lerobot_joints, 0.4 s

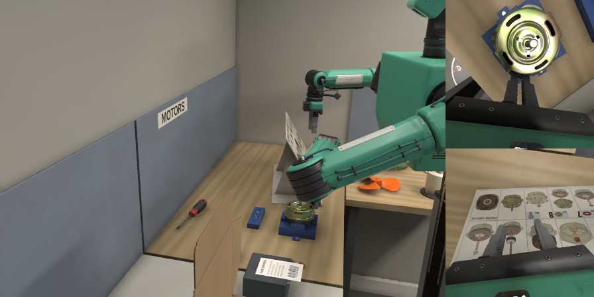R joints 106 118 -110 136 -99 91 -161, 267 -510 1072, 0 1 -100, 0 100 1, 50. L joints 65 -1 -103 108 -124 95 -38, 336 -106 918, 15 10 -98, 49 -87 -1, 8. Torso joints 767. Base. Camera 660 1187 1563, -1 -95 -32, -100 1 0
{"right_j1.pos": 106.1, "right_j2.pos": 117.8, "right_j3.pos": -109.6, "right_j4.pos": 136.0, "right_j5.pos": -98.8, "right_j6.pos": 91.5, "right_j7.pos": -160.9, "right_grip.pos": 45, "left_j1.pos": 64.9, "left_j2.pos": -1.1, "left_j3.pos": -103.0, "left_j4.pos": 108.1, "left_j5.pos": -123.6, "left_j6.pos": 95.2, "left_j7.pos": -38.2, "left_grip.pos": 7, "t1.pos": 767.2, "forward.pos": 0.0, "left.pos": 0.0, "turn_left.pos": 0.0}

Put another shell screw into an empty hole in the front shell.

{"right_j1.pos": 106.1, "right_j2.pos": 117.9, "right_j3.pos": -109.6, "right_j4.pos": 135.9, "right_j5.pos": -98.8, "right_j6.pos": 91.5, "right_j7.pos": -161.0, "right_grip.pos": 45, "left_j1.pos": 63.6, "left_j2.pos": 2.1, "left_j3.pos": -100.7, "left_j4.pos": 107.5, "left_j5.pos": -120.6, "left_j6.pos": 90.6, "left_j7.pos": -42.4, "left_grip.pos": 6, "t1.pos": 767.3, "forward.pos": 0.0, "left.pos": -0.1, "turn_left.pos": 0.0}
